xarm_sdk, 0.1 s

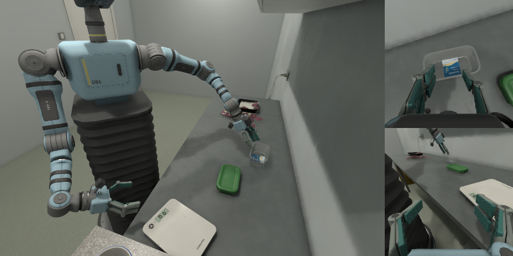R 369 -8 72, -3 94 -34, 100 3 0, 108. L 321 632 101, 49 37 -79, 48 -87 -11, 60. Camera 887 -21 656, -77 39 -51, 44 90 2
right.set_servo_cartesian([369.2, -7.8, 71.7, 179.3, -69.9, 92.6])
right.set_gripper_position(765)
left.set_servo_cartesian([320.9, 631.7, 101.1, -172.2, -37.2, 24.0])
left.set_gripper_position(428)

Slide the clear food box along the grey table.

right.set_servo_cartesian([368.9, -7.9, 70.9, 179.4, -69.9, 92.5])
left.set_servo_cartesian([320.2, 631.4, 100.3, -172.3, -37.2, 24.1])
